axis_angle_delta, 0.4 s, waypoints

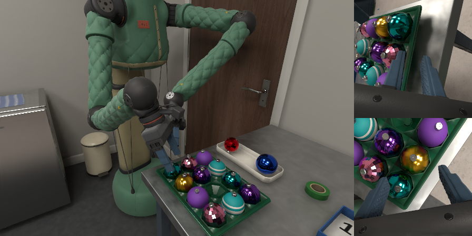R 808 -412 114, 35 24 -90, 56 -83 0, 74. L 696 -302 65, 63 -55 -55, -59 11 -80, 24. Camera 1166 -737 454, -67 63 -40, 68 73 2

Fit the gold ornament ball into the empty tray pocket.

right position: 0.8 0.3 -1.4
left position: 4.0 -3.3 -3.3
